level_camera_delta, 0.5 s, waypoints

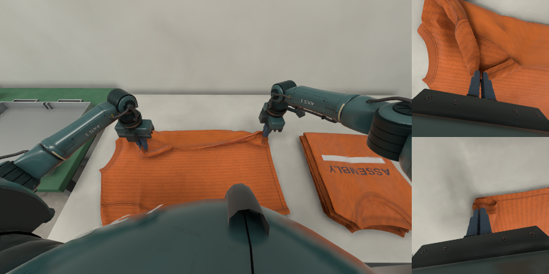R 246 528 463, 0 100 4, 3 4 -100, 2. L -237 516 389, 1 100 -1, 100 -1 -6, 6. Base. Head 10 50. Camera 1379, 0 77 64, 100 0 0

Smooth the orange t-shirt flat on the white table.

R500465547526496500498 L496449500532505498501 B500500500
